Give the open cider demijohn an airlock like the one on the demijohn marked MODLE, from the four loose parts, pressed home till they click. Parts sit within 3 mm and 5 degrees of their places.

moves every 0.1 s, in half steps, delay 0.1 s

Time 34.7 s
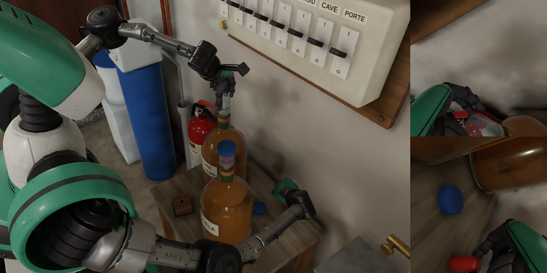C541 R560722410544583534438500579008t515531624i516564625m507544565r490541559l479540553e494659325 L508638446501600500458500409061t515491624i524416625m506415625r490460566l479461559e425587470

R500488500 L500488500t500499500
R497466501 L500464500
R488440500 L487446506500504500500
R476416501 L466442516500510500500
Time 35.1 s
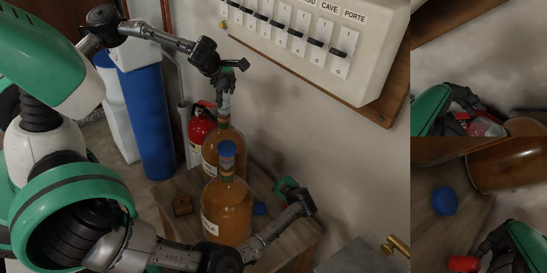C541 R559718410544583534438500579008t515531624i516564625m507544565r490541558l478541553e494659324 L508634446501600499458500409061t515491624i524416625m506415625r490460566l479461559e425586470

R466402502e511490445 L440446531500520500500
R459400505500498500500t501506499i500494499r500501499 L419454543500528500500e400496551
R457400508t501508498i501492498m500500499 L404462551499532502500e381502551
R458398511t501509498i501491498r500501498l500501499 L400462551501532503500
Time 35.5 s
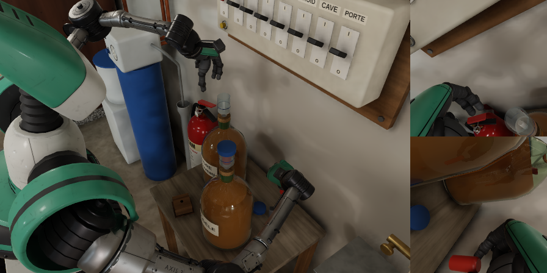C541 R552699411544583535438501578008t515531624i515564625m507544565r490542558l478541552e496657313 L494624453501600500445500417060t515491624i524416625m506415625r490460566l479461559e411584477

R462396512t501510497i501490497m500501499 L400462551501534503500
R467396515t501512497i501489497m500501499r500501499 L402464552499534502500
R472394518t501512496i502488496 L402466552499534502500
R470396521t501510497i501490497l500500499 L404466551499532502500
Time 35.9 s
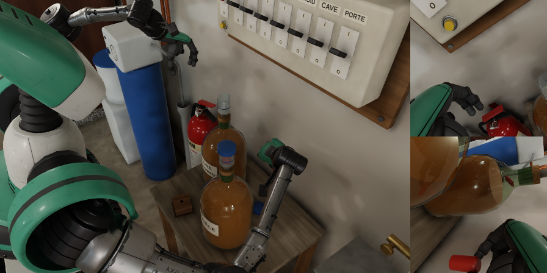C541 R545677413544583535438501578007t515532624i515563625m507545563r490543556l478542551e498653310 L474616464501600500426500432060t515491624i524416625m506415625r490460566l479461559e385589485

R469398523t501505499i501494499 L416470544501528503500
R467398526502504501500t501504499i501496499l501500500 L434476534502522501500
R464400532502506501500m500499501r500499501l501499501 L458486521500514500500
R459404536501508503500 L482494510499506502500
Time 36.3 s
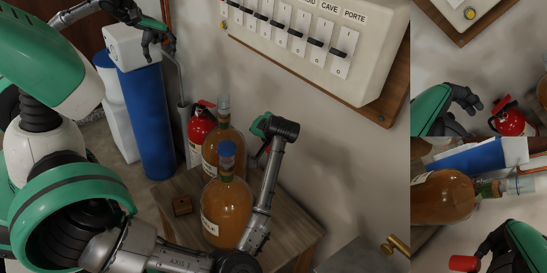C541 R538656418545583534439500579008t516531624i515564625m507545563r490543556l478542551e503647313 L458611472501600500415501447060t515491624i524416625m506415625r490460566l479461559e365597484

R454410540499510502500t500505499m500500501l500499501
R447414543500514500500
R441420546501516498500
R435424551501516498500
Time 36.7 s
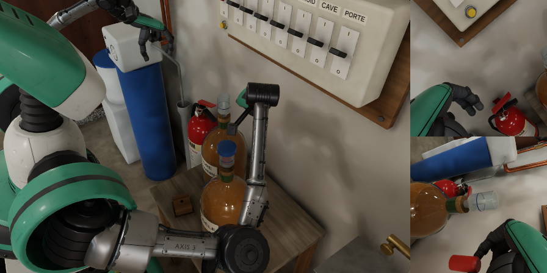C541 R529638427547583530446500584008t515531624i516564625m507545564r490542557l478541552e506641323 L457610473500600500414500448060t515491624i524416625m506415625r490460566l479461559e362598484

R432430556500516500500
R431436561502516501500
R431446561502516501500
R435460558500516500500
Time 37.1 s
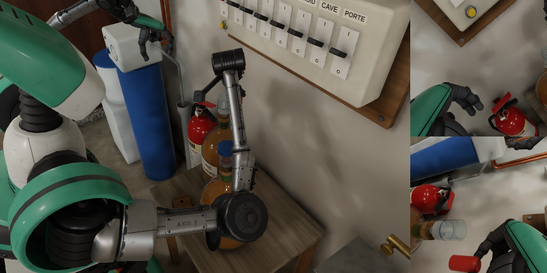C541 R515624438550583525456500590008t515531624i516564625m507545564r490542557l478541552e507633337 L457610473500600500414500448060t515491624i524416625m506415625r490460566l479461559e362598484

R446480549501514498500
R464506532501508498500
R480518516502504501500
hold
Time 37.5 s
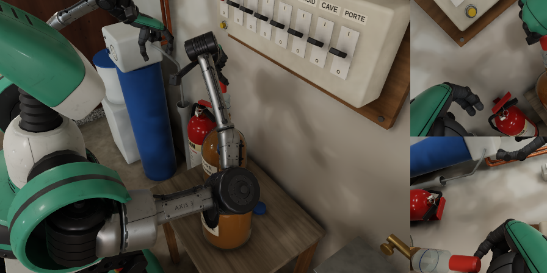C541 R505622447553583520463501593008t515531624i516564625m507545564r490542557l478541552e505628348 L457610473500600500414500448060t515491624i524416625m506415625r490460566l479461559e363598484

hold
hold
hold
R506508494501500498500
R511516490503500499500
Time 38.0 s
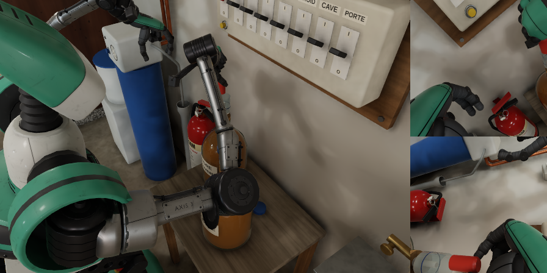C541 R505622447552583521464500593008t515531624i516564625m507545564r490542557l478541552e505629348 L457610473500600500414500448060t515491624i524416625m506415625r490460566l479461559e362598484

R510526492
R505530496
R500530500
R500524500
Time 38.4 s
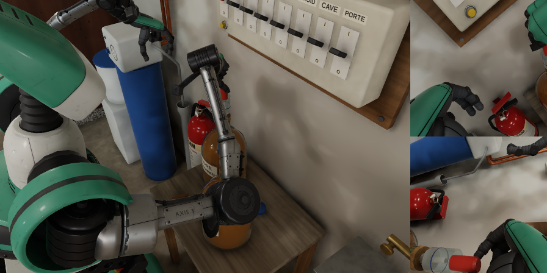C541 R506628446552582522464498593008t515531624i516564625m507545564r490542557l478541552e505633345 L457610473500600500414500448060t515491624i524416625m506415625r490460566l479461559e362598484

R500520500
R500514500
R498508499
hold
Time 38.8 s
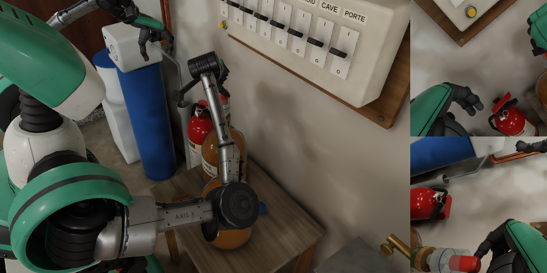C541 R506632446552582522464498593008t515531624i516564625m507545564r490542557l478541552e504635344 L457610473500600500414500448060t515491624i524416625m506415625r490460566l479461559e362598484

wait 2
Rt501503499i500498499
Rt501500500i500499500
R500498500t500499500i500501500
R500496500t499498500i500502500
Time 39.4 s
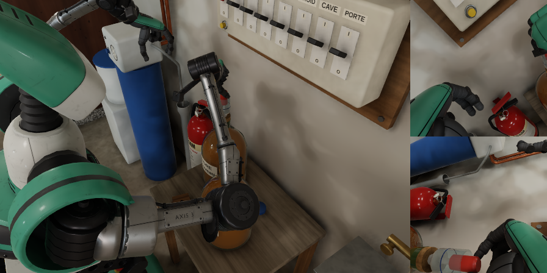C541 R506632446552582522464498593009t516531624i515565625m507545564r490542557l478541552e504635344 L457610473500600500414500448060t515491624i524416625m506415625r490460566l479461559e362598484

Rt499498500i500502500
R498496499t500497500i500503500
R498496499t500490500i500509500m500499504r500499504l500499503
R500492500t500485500i500514500m499500506
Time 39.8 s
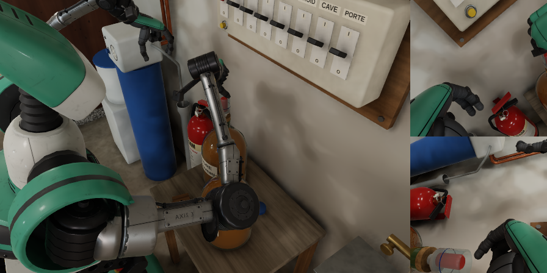C541 R506631446552583522464499593013t515528624i515567625m507545564r490542557l478541552e504635344 L457610473500600500414500448060t515491624i524416625m506415625r490460566l479461559e362598484

R500476500t500484500i500515500m499500506
R502458497i500509500m500499505r500500502l501500502
R518456483499496502500m500499504r500500502
R536470466497494505500r500500502l501500502
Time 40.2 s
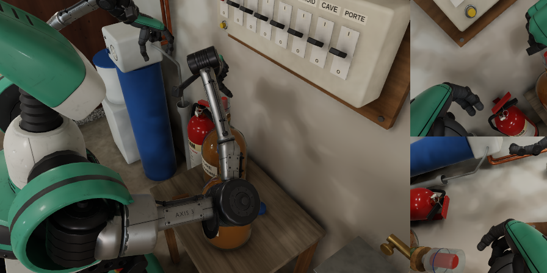C541 R506627446552582522464498593037t515511624i515583625m506544572r490541561l478540555e505633345 L457610473500600500414500448060t515491624i524416625m506415625r490460566l479461559e362598484

R560494446495488511500r500500502l500500502
R575520434493484515500r500500502
R576550432492482516500r500500502l500500502
R567568438490482515500
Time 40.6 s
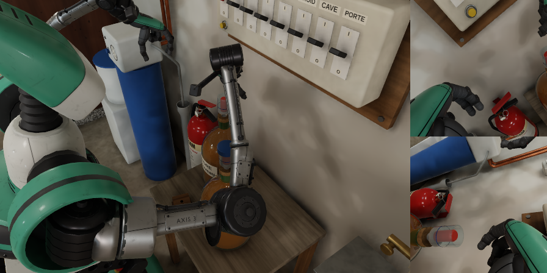C541 R517625436545586523457499590039t515509624i515584625m506543574r490541564l478540558e507632338 L457610473500600500414500448060t515491624i524416625m506415625r490460566l479461559e362598484

R555586450490480512500r500499501
R544596459491480511500r500499501
R538606470491482511500
R534608476491484511500
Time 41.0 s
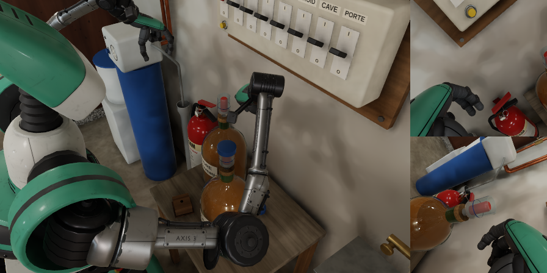C541 R528642425533591523444499583039t515509624i515584625m506543574r490540566l478539559e507639327 L457610473500600500414500448060t515491624i524416625m506415625r490460566l479461559e362598484

R531612481491486511500
R528612485492488509500
R526612485492488509500
R524610484492488509500
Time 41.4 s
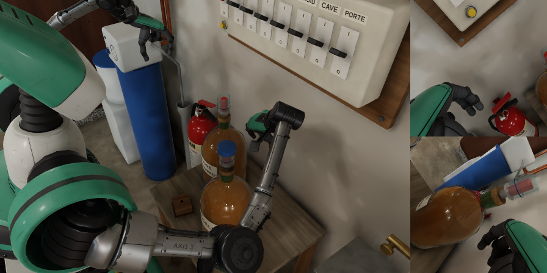C541 R535665421524595521436499577039t515509624i515584625m506543574r490540566l478539559e504645325 L457610473500600500414500448060t515491624i524416625m506415625r490460566l479461559e362598484

R519610481490488508500
R512610477490488508500
R501610472489488510500
R493610470489490510500
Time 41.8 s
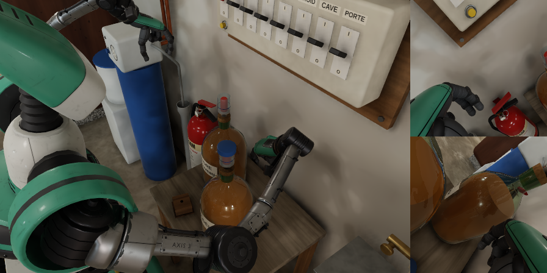C541 R538688417516597516430499571039t515509624i515584625m506543574r490540566l478539559e501649328 L457610473500600500414500448060t515491624i524416625m506415625r490460566l479461559e362598484

R489606469489490507500e490516508
R486602470490492505500e490514508
R488582478492494505500
R491560487
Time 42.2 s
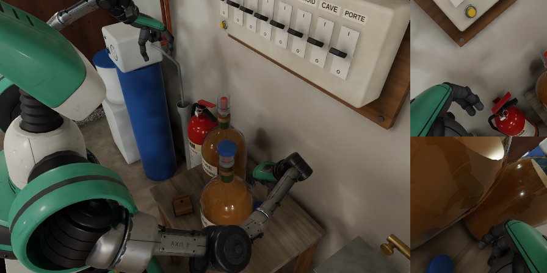C541 R536711411509599510425500566039t515509624i515584625m506543574r490540566l478539559e499653330 L457610473500600500414500448060t515491624i524416625m506415625r490460566l479461559e363599484

R496532495
hold
hold
hold
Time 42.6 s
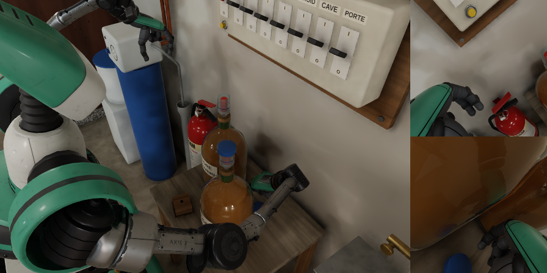C541 R535719409507599508424500565039t515509624i515584625m506543574r490540566l478539559e497654333 L457610473500600500414500448060t515491624i524416625m506415625r490460566l479461559e363598484

hold
R500516500500498500500
R498534499
R498544499
R497542501
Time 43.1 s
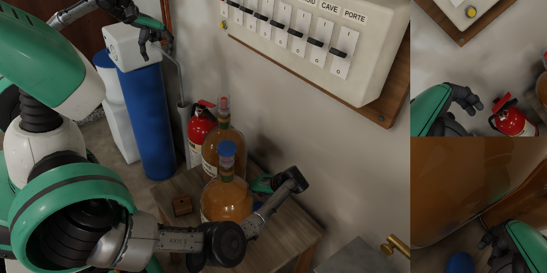C541 R535722409507599508423500564039t515509624i515584625m506543574r490540566l478539559e497654334 L457610473500600500414500448060t515491624i524416625m506415625r490460566l479461559e363598484

R500532500500500500500
R500520500
R500508500
hold
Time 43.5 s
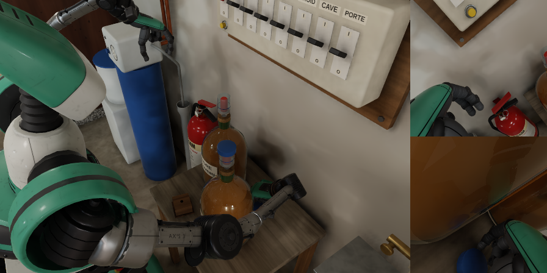C541 R535729409507599508423500564039t515509624i515584625m506543574r490540566l478539559e496654339 L457610473500600500414500448060t515491624i524416625m506415625r490460566l479461559e363599484

hold
hold
Rt500505500i500494500
hold
R503500499500502500500i500494500
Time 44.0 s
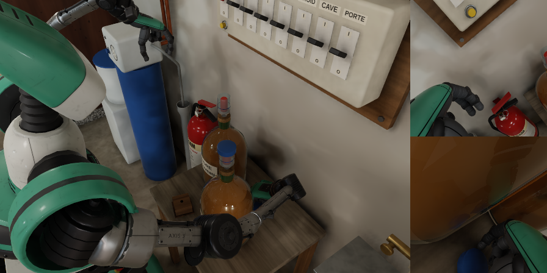C541 R534730409507599508423500564038t515510624i515583625m506543574r490540566l478539559e495654339 L457610473500600500414500448060t515491624i524416625m506415625r490460566l479461559e363598484

Rt500504500i500495500
R500500500
Rt500504500i500495500
Ri500497500
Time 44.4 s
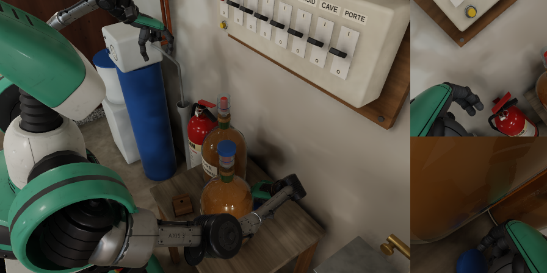C541 R535729409507599509424500565030t515515624i515577625m506543574r490540566l478539559e496654339 L457610473500600500414500448060t515491624i524416625m506415625r490460566l479461559e363599484

Rt501513498i502487498m500500498r500500498l501500499
Rt502523495i503477495m500500497r500500497l501500497
Rt502526494i503474493m500500497r500500497
Rt502527493i503472492m500500497r500500497l500500498
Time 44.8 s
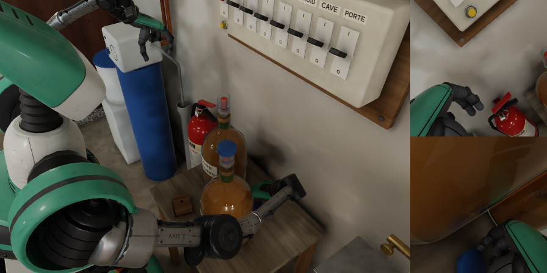C541 R534729409507599508424500565026t515518624i516576625m506543572r490540564l479540557e495654338 L457610473500600500414500448060t515491624i524416625m506415625r490460566l479461559e363599484

Rm500500497r500500497l500500498
R500496500m500500497r500500497l501501498
R502476501m500500497r500500497l501501498
R502448504500502500500
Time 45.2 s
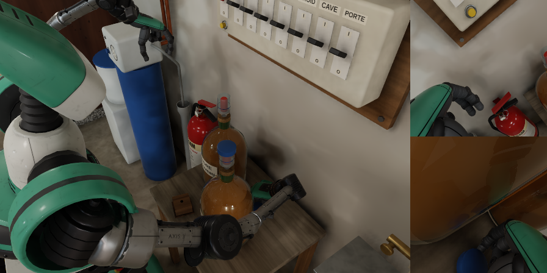C541 R534729409507599508424500565026t515518624i515575625m506544568r490540560l479540555e496654338 L457610473500600500414500448060t515491624i524416625m506415625r490460566l479461559e363599484

R507418507500508500500m500500497r500501497l500500498
R513400513500516500500
R517390518500520500500
R517386522500524500500m500501498r499501499l500501499e523476479
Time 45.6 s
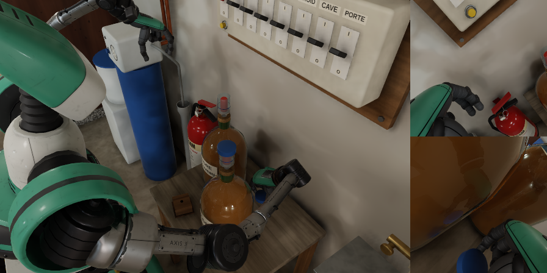C541 R537712411508599508429500570026t515518624i515575625m506544565r490541557l479540552e498653332 L457610473500600500414500448060t515491624i524416625m506415625r490460566l479461559e363599484

R512386522502526501500e522474481
R509386520502528501500
R501384517500530500500r500501499
R491386518500530500500
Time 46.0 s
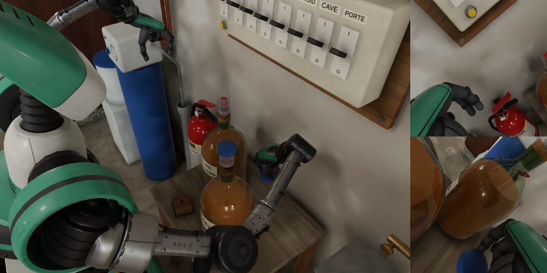C541 R539688415509599506443500582026t515518624i515575625m506545563r490541557l478541552e502649328 L457610473500600500414500448060t515491624i524416625m506415625r490460566l479461559e363599484

R482386514500532500500
R473388514502534501500
R463392510502536501500
R454398506500538500500
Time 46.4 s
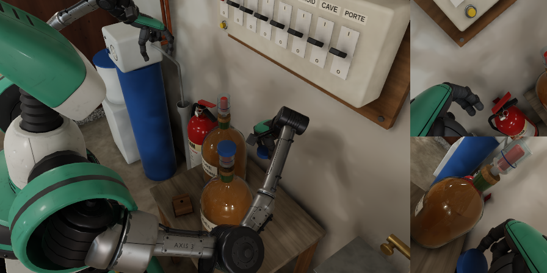C541 R535665418511599504464500593026t515518624i515575625m506545563r490542556l478542551e505644325 L457610473500600500414500448060t515491624i524416625m506415625r490460566l479461559e363599484

R444408503499540502500
R440416502501540503500
R439426504502538501500
R439432507500538500500
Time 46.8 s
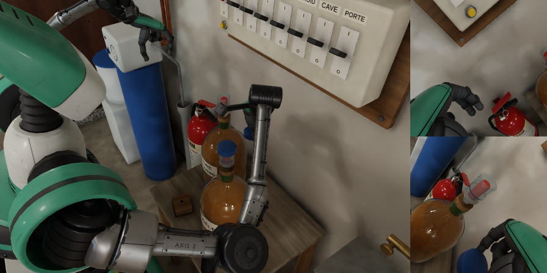C541 R524647419511599501491500600026t515518624i515575625m506545563r490542556l478542551e506641324 L457610473500600500414500448060t515491624i524416625m506415625r490460566l479461559e363599484

R442438513499540502500
R444444522499540502500
R450448535500540500500
R459452547500538500500e502458565
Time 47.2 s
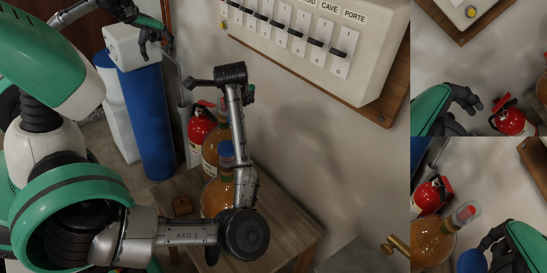C541 R512634422511599498519500598026t515518624i515575625m506545563r490542556l478542551e507637330 L457610473500600500414500448060t515491624i524416625m506415625r490460566l479461559e363599484

R471456562500538500500
R479460574500538500500
R486470586502538501500e484432578
R491484589502534501500e488418561
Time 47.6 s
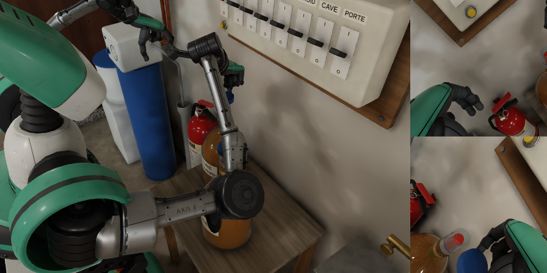C541 R506626435510599495545501589026t515518624i515575625m506545563r490542556l478542551e506627345 L457610473500600500414500448060t515491624i524416625m506415625r490460566l479461559e363599484

R500504568501524498500e491434537
R503522540501514498500e495466516
R504520517e499488502
R502508504
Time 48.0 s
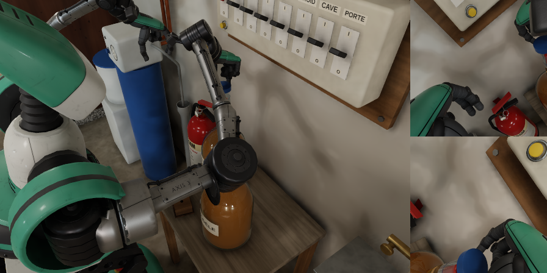C541 R506627447509599493559501581026t515518624i515575625m506545563r490542556l478542551e504615354 L457610473500600500414500448060t515491624i524416625m506415625r490460566l479461559e363598484

hold
hold
hold
R500506493501502503500
R500512488
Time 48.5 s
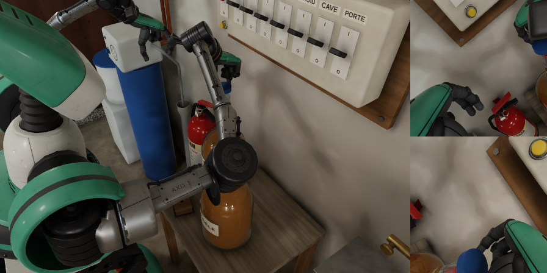C541 R506628447509599493558500581026t515518624i515575625m506545563r490542556l478542551e504614354 L457610473500600500414500448060t515491624i524416625m506415625r490460566l479461559e362598484

R501520491
R499526497
R498530499
R500530500499500502500
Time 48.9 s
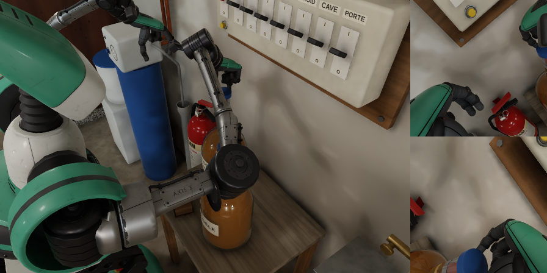C541 R506633446508599494559500581026t515518624i515575625m506545563r490542556l478542551e505617352 L457610473500600500414500448060t515491624i524416625m506415625r490460566l479461559e362598484

R501526498
R500524500
R498526499
hold
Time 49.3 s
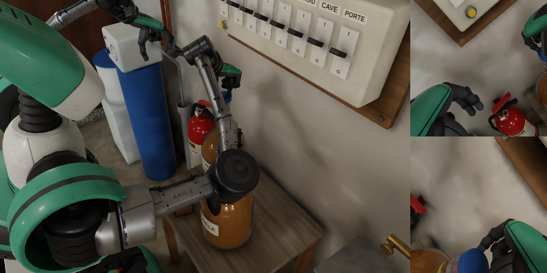C541 R506636446508600494559500581026t515519624i515575625m506545563r490542556l478542551e505620351 L456610473500600500414500448060t515491624i524416625m506415625r490460566l479461559e362598484

R500518500
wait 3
R500516500
hold
hold
R500500500500500500500t502514498i502486498
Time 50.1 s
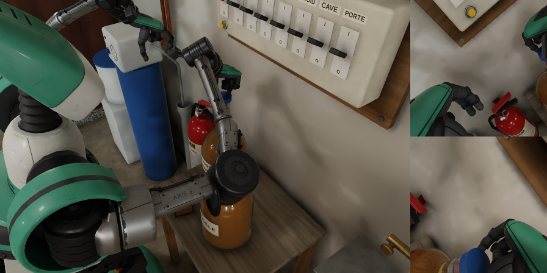C541 R506637446508600494559500581026t514518624i515575625m506545563r490542556l478542551e505620351 L457610473500600500414500448060t515491624i524416625m506415625r490460566l479461559e362598484

Rt501500500i500499500
Rt500499500i500501500
R498502499t500499500i500501500
Rt500499500i500502500
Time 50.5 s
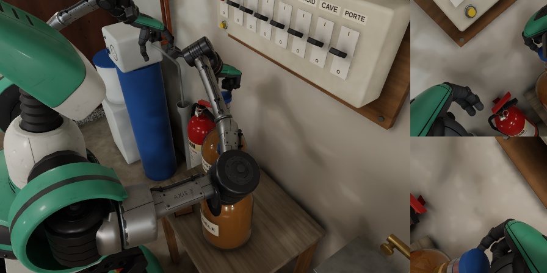C541 R506637446508600494559500581029t514516624i515577625m506545563r490542556l478542551e505620351 L457610473500600500414500448060t515491624i524416625m506415625r490460566l479461559e363598484

Rt500498500i500502500
Rt500492500i500509500m500499504r500500503l500499502
R500494500t501489500i500511500m500499507r500499504l501497503
R498476499i500508500m500499507r500497504l500498505
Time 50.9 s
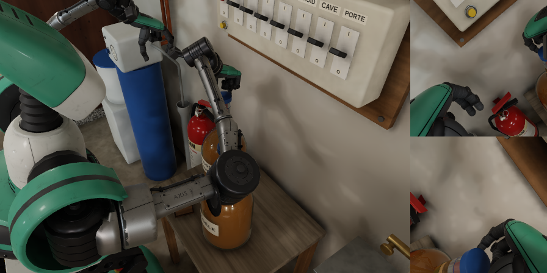C541 R506637446508600494559500581034t514513624i515581625m506544564r490542557l478541552e505620351 L457610473500600500414500448060t515491624i524416625m506415625r490460566l479461559e362598484

R497456498t501496500m500500506r500499505
R489448491m500500504r500500504l501499503e503462502
R476454478501500503500m500500503r500501503l501500502e510460488
R456466458504500505500r500500502l501500502e514478474
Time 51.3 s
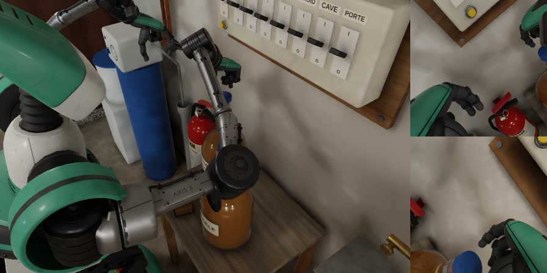C541 R505630445508600494559500581046t515505624i515589625m506543572r490540563l478539557e505616352 L457610473500600500414500448060t515491624i524416625m506415625r490460566l479461559e363598484

R437478442505500508500r500500502
R428486431505500508500l500500501
R426490430505500508500e512502465
R439492443503500507500e512484465
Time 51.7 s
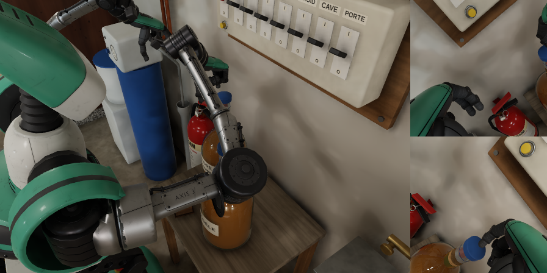C541 R494624435504600498559500581046t515505624i515589625m506543574r490540566l479539559e508615346 L457610473500600500414500448060t515491624i524416625m506415625r490460566l479461559e363599484

R454492460501500506500e511472471
R476496478e505482484
Re501494494
hold
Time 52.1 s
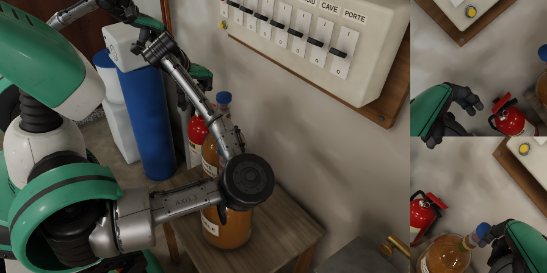C541 R484623426501600500559500581046t515505624i515589625m506543574r490540566l479539559e510611340 L457610473500600500414500448060t515491624i524416625m506415625r490460566l479461559e363599484

hold
hold
hold
hold
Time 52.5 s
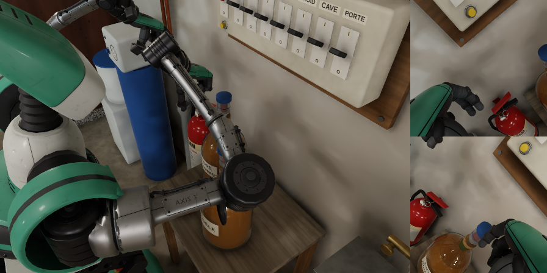C541 R484623426500600499559500581046t515505624i515589625m506543574r490540566l479539559e510611340 L457610473500600500414500448060t515491624i524416625m506415625r490460566l479461559e362598484

hold
hold
hold
hold
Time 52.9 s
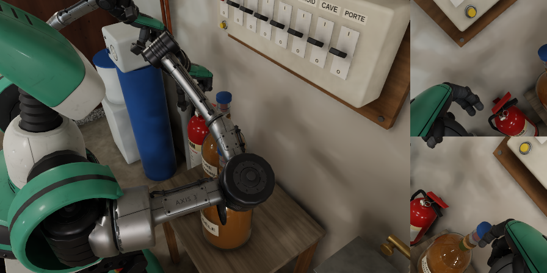C541 R484623426500600499559500581046t515505624i515589625m506543574r490540566l479539559e510611340 L457610473500600500414500448060t515491624i524416625m506415625r490460566l479461559e362598484

hold
hold
hold
hold
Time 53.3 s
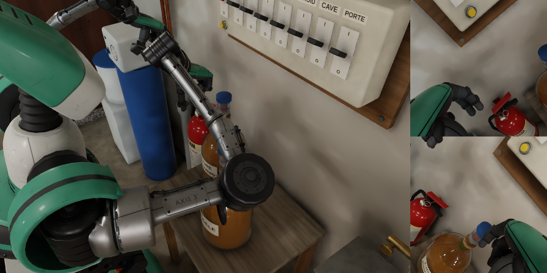C541 R484623426500600499559500581046t515505624i515589625m506543574r490540566l479539559e510611340 L457610473500600500414500448060t515491624i524416625m506415625r490460566l479461559e362598484

done
